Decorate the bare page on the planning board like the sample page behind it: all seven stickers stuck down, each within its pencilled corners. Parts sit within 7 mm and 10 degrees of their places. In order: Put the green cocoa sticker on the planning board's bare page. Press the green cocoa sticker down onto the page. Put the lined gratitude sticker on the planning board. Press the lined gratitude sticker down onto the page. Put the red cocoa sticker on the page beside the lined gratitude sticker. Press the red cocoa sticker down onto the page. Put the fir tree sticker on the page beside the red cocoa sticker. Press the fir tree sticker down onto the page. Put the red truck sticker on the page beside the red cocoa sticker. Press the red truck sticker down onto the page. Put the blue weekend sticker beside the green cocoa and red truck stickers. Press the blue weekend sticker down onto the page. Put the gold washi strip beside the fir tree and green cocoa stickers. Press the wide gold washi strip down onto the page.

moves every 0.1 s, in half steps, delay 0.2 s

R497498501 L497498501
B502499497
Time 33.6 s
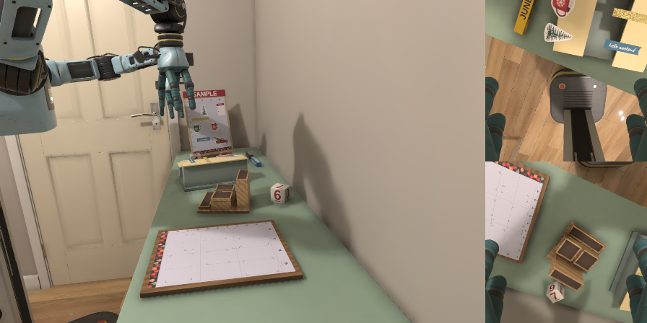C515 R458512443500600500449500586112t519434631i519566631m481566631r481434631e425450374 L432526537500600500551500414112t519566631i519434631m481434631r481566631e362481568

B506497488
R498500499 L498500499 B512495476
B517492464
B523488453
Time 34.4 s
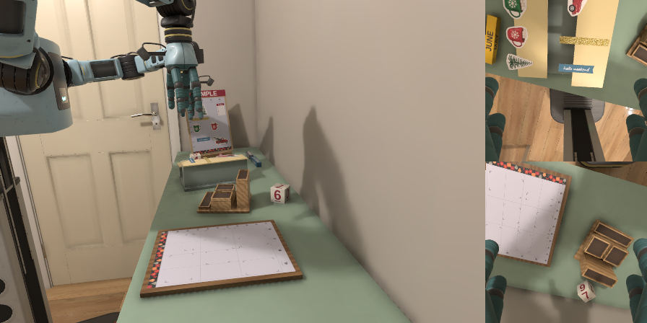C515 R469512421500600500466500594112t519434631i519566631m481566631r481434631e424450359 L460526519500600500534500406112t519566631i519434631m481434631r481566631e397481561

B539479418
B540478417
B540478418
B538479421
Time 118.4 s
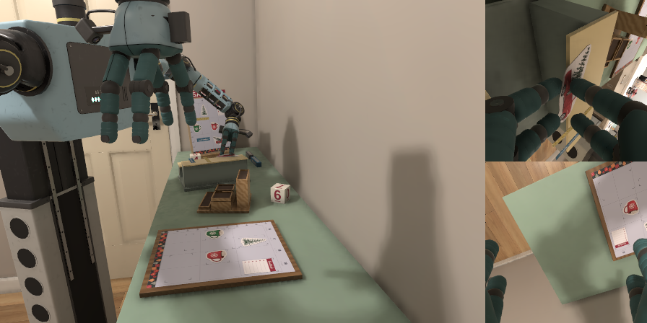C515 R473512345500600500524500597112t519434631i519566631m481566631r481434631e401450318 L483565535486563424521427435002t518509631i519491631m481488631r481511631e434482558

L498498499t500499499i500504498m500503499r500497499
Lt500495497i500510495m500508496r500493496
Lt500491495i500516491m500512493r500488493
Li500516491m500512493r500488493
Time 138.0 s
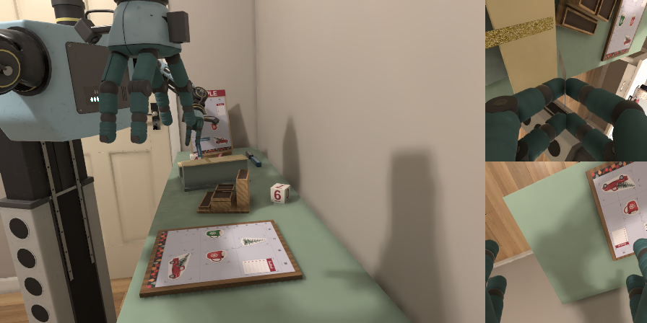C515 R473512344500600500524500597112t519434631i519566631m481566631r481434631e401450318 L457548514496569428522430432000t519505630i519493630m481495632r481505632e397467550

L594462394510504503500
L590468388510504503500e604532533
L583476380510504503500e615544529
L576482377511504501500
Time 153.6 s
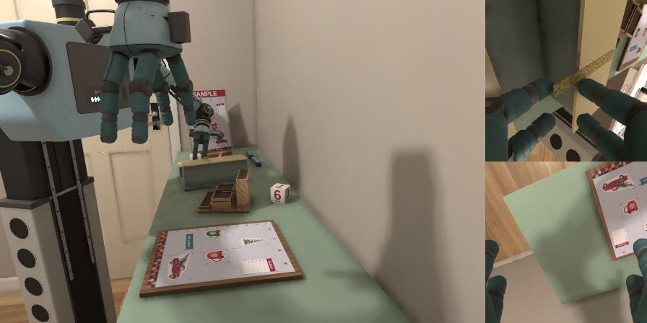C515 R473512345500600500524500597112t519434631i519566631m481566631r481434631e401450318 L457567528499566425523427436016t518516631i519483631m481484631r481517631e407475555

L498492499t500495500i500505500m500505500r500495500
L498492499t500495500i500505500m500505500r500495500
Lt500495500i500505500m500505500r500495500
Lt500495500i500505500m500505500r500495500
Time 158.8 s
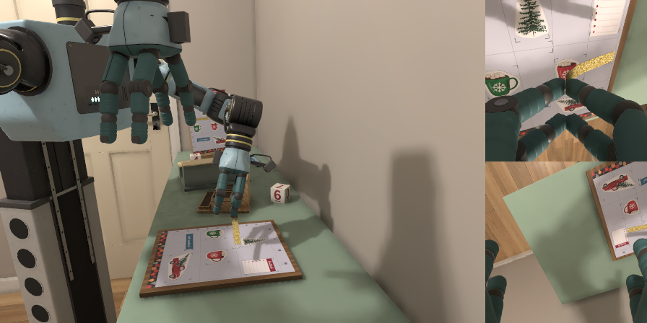C515 R473512344500600500524500597112t519434631i519566631m481566631r481434631e401450318 L489568403478592468512470405000t518505630i519494631m481495630r481506630e484521496

L494540539530500503500
L495538533527500504500
L498526523519500502500
L497514514511500501500
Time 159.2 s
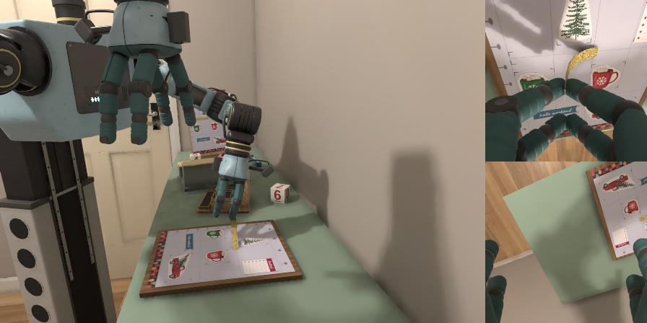C515 R473512344500600500524500597112t519434631i519566631m481566631r481434631e401450318 L488574411476595482512485402000t518505630i519494631m481495630r481506630e484521495

hold
hold
hold
hold
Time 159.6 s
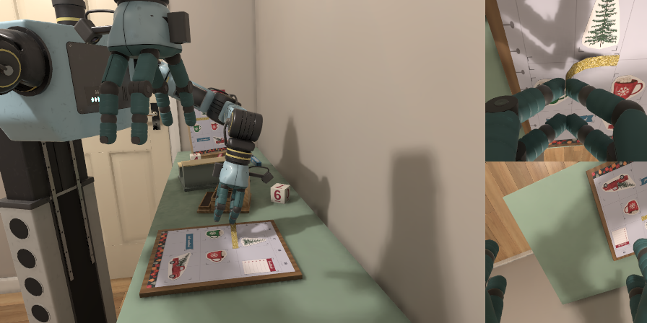C515 R473512344500600500524500597112t519434631i519566631m481566631r481434631e401450318 L488577413475596488513491401000t518505630i519494631m481495630r481506630e484521494

hold
L499500502
L498500504
hold
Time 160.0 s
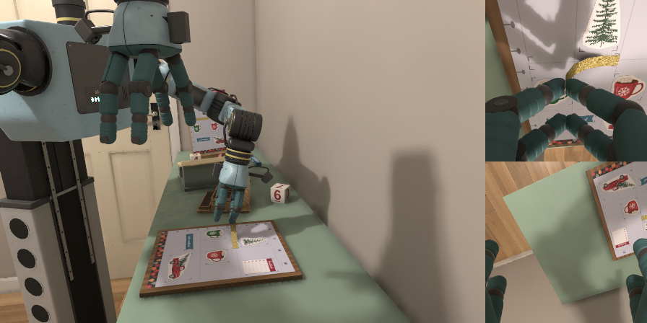C515 R473512344500600500524500597112t519434631i519566631m481566631r481434631e401450318 L488577413475596488513491401000t518505630i519494631m481495630r481506630e484521494

hold
hold
L496510507511500501500
L496520513521500503500
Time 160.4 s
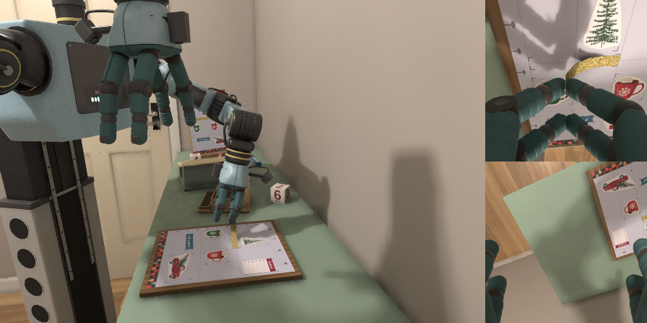C515 R473512344500600500524500597112t519434631i519566631m481566631r481434631e401450318 L487577413475596488513491401000t518505630i519494631m481495630r481506630e484521494

L495526515530500503500
L497528512531500504500
L496526507530500503500
L497526505527500504500
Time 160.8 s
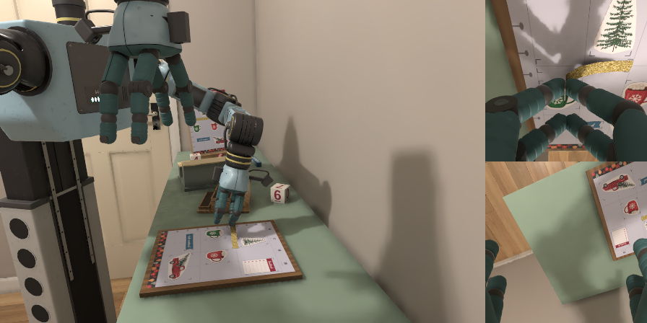C515 R473512344500600500524500597112t519434631i519566631m481566631r481434631e401450318 L487580415474596499513502401000t518505630i519494631m481495630r481506630e484520489

L498520504521500502500
L497516501517502502500
Lt501493498i500518491
L498506504506500501500
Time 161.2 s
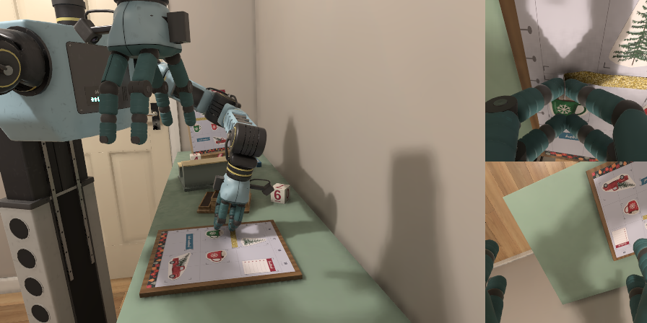C515 R473512344500600500524500597112t519434631i519566631m481566631r481434631e401450318 L487584415472595513512517402000t518504629i519492631m481495630r481506630e484520481

Lt501495498i500520489
hold
hold
hold
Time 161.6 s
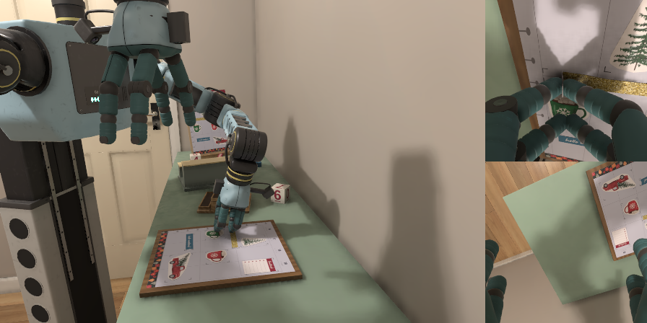C515 R473512344500600500524500597112t519434631i519566631m481566631r481434631e401450318 L487584415472594517512521403000t518503629i519492632m481495630r481506630e484520480

Lt500499500i500497500m500499500r500499500
Lt500499500m500499500r500499500
Lm500501500r500499500
Li500497499r500499499
Lt500501500
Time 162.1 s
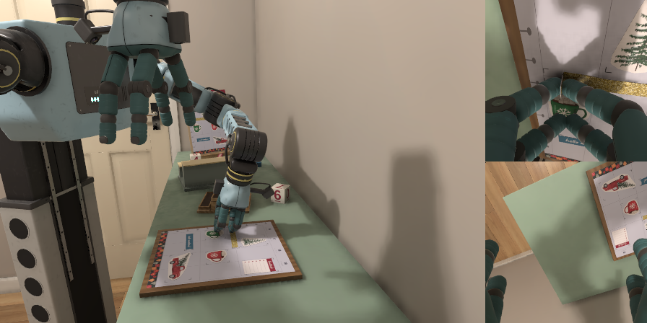C515 R473512344500600500524500597112t519434631i519566631m481566631r481434631e401450318 L487584415472594517512521403000t518503629i519489632m481493631r481507631e484520479

Li500497499m500502499
hold
hold
hold
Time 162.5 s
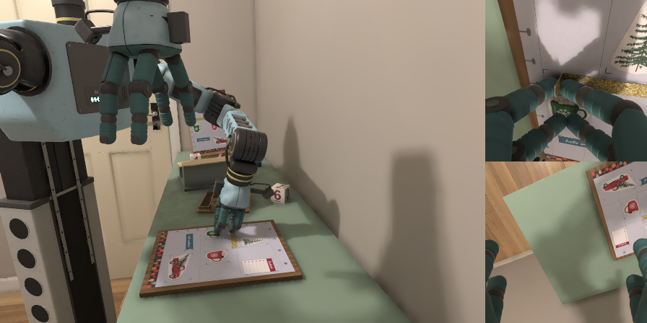C515 R473512344500600500524500597112t519434631i519566631m481566631r481434631e401450318 L487585415472594517512521403000t518502628i519486631m481493631r481507630e484520480

Li500495501
Li500494501
Li500493501
Li500493501
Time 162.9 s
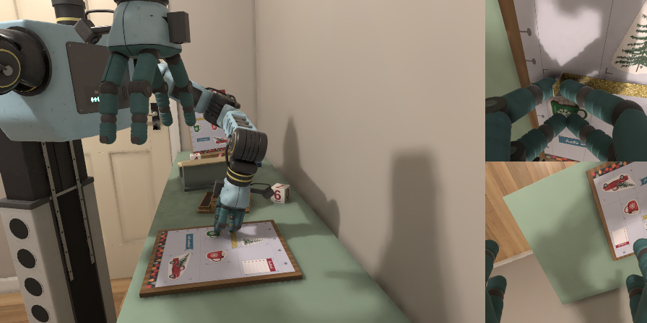C515 R473512344500600500524500597112t519434631i519566631m481566631r481434631e401450318 L487585415472594517512521403002t518502628i519484631m481493631r481507630e484520480

Li500493501
hold
Li500495500
hold
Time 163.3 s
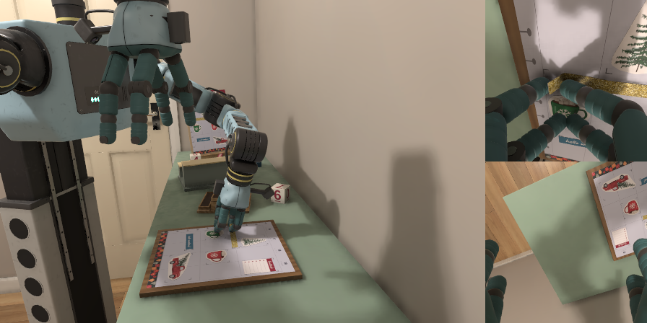C515 R473512344500600500524500597112t519434631i519566631m481566631r481434631e401450318 L487585416472594517512521403009t518502628i519477632m481493631r481507630e484520480

Li500496499
Li500496499
Li500495500
Li500495500
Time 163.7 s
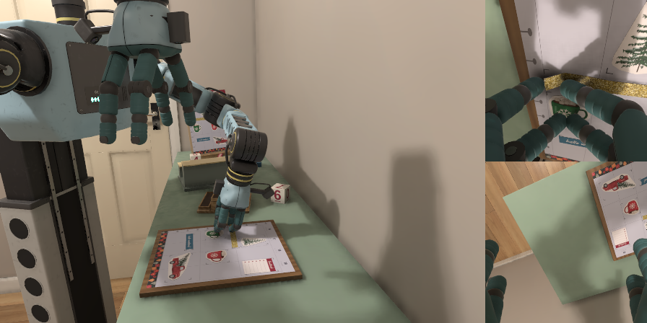C515 R473512344500600500524500597112t519434631i519566631m481566631r481434631e401450318 L487585416472594517512521403014t518502628i519473632m481493631r481507630e484520480

hold
hold
L498492504486500497500
L499484502473500496500
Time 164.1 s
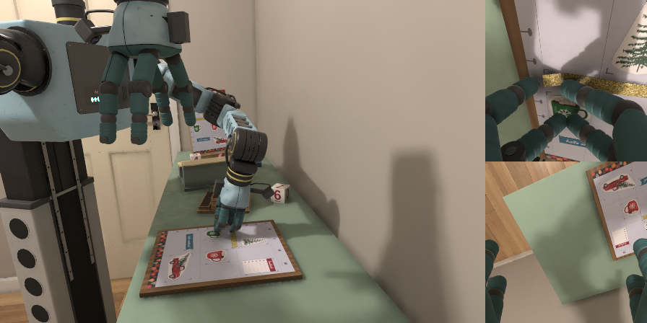C515 R473512344500600500524500597112t519434631i519566631m481566631r481434631e401450318 L487585416472594517512521403018t518502628i519468632m481493631r481507630e484520480

L501484494464500496500
L504490482462500495500i500499500
L504498478466500497500
L505504480472500498500i500499499
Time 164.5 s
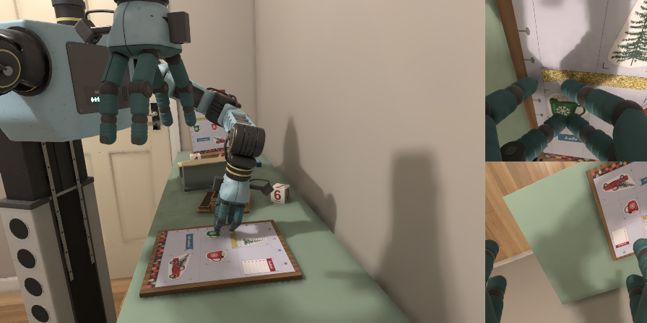C515 R473512344500600500524500597112t519434631i519566631m481566631r481434631e401450318 L487583415474596504512507401020t518503629i519467632m481493631r481507630e484521487

L503508490481500498500
L500512496
L498510499502500501500i500499500
L498512499513500502500
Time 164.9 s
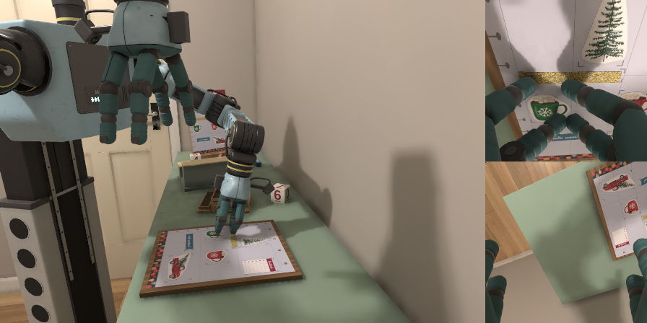C515 R473512344500600500524500597112t519434631i519566631m481566631r481434631e401450318 L488583411475596490512493401021t518503629i519466631m481493631r481507630e483522491

L500512496524500505500
L500512491533500505500
L502508481529500505500
L502504474519500502500
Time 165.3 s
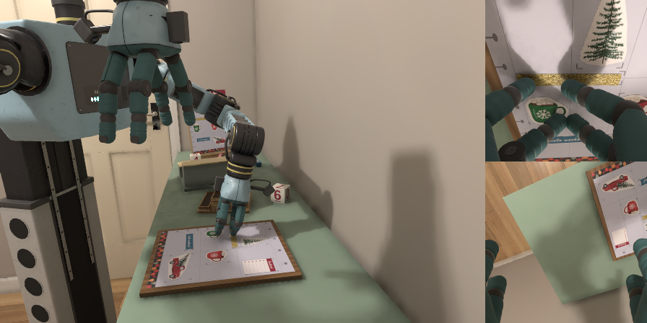C515 R473512344500600500524500597112t519434631i519566631m481566631r481434631e401450318 L488584411474597498512501401021t518503629i519466630m481493631r481507630e484521484

L502502468
L501500465
L503500466
L501500470
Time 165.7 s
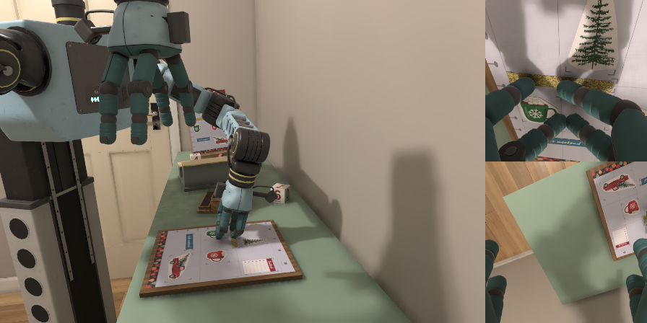C515 R473512344500600500524500597112t519434631i519566631m481566631r481434631e401450318 L489585406473596508512512401018t518500627i519465631m481493631r481507630e482520474

L502494479494500499500
L501486489484500497500
L500468500473500496500
L499452506466500497500
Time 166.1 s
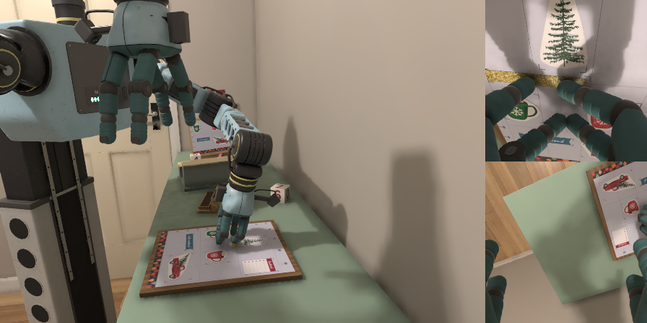C515 R473512344500600500524500597112t519434631i519566631m481566631r481434631e401450318 L489585401473596507512511401020t518502628i519465631m481493631r481507630e482519471

L496458507472500498500
L497474505
hold
hold
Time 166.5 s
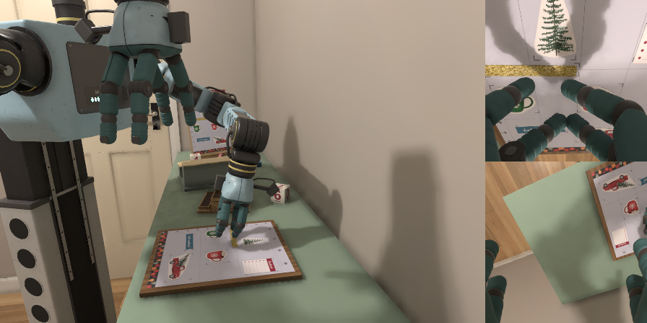C515 R473512344500600500524500597112t519434631i519566631m481566631r481434631e401450318 L489578401475596491512494401021t518503629i519465631m481493631r481507630e484519481

hold
hold
L500476504t500521502i500510500m500482500r500517501
L503448504t500531503i500498500m500470501r500529501
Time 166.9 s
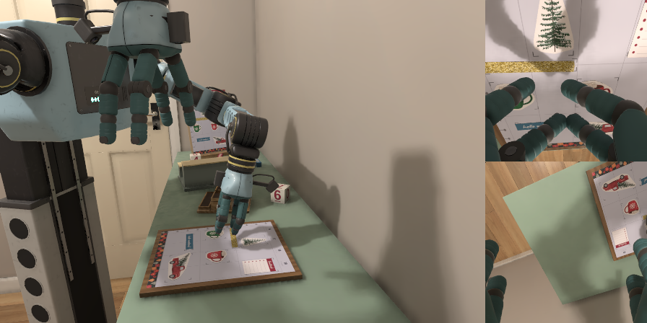C515 R473512344500600500524500597112t519434631i519566631m481566631r481434631e401450318 L489578401475596490512493401021t518503629i519465631m481493631r481507630e484519481

L512412503t500535502i500490500m500466501r500533501
L520386505t500523500m500476500
L532372507m500487499r500513499
L538372509
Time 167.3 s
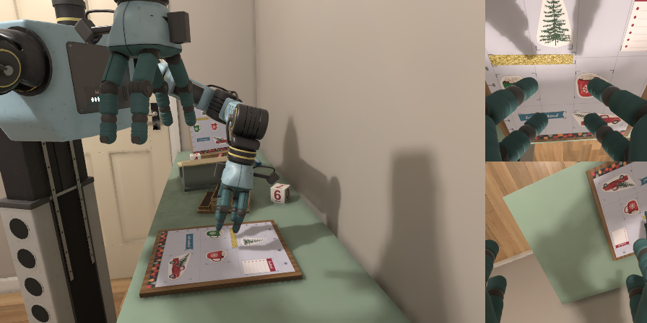C515 R473512344500600500524500597112t519434631i519566631m481566631r481434631e401450318 L490569401475596490512493401056t518536632i519463631m481466632r481534632e486515481

L538392509
L530420508e508470488
L519454507e504484493
L509478504
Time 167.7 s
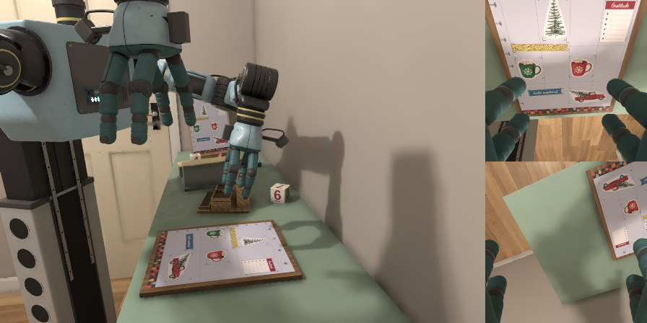C515 R473512344500600500524500597112t519434631i519566631m481566631r481434631e401450318 L497549402475596490512493401069t518543631i519457631m481457631r481543631e489507481

hold
hold
hold
hold
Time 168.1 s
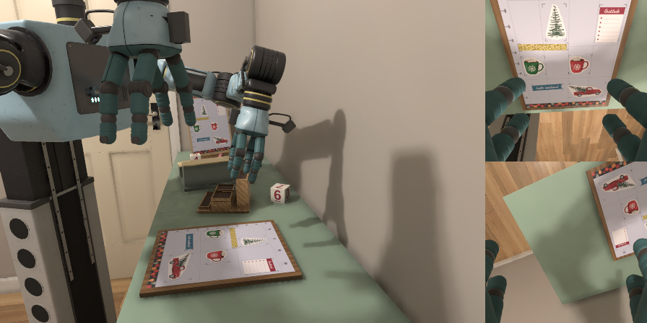C515 R473512344500600500524500597112t519434631i519566631m481566631r481434631e401450318 L499545403475596490512493401069t518543631i519457631m481457631r481543631e490506480

hold
hold
hold
hold
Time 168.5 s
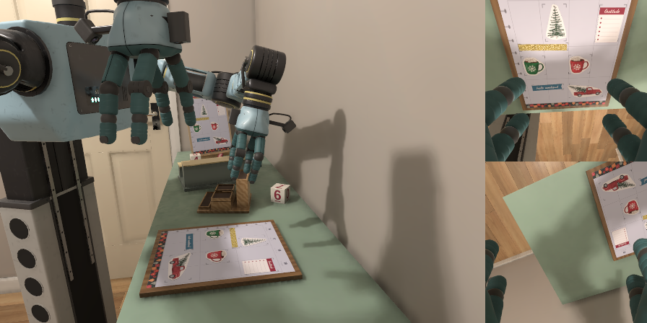C515 R473512344500600500524500597112t519434631i519566631m481566631r481434631e401450318 L499545403475596490512493401069t518543631i519457631m481457631r481543631e490506480

hold
hold
hold
hold
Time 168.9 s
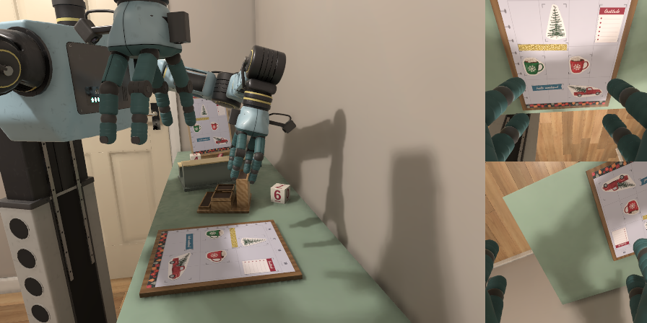C515 R473512344500600500524500597112t519434631i519566631m481566631r481434631e401450318 L498545403475596490512493401069t518543631i519457631m481457631r481543631e490506480

done
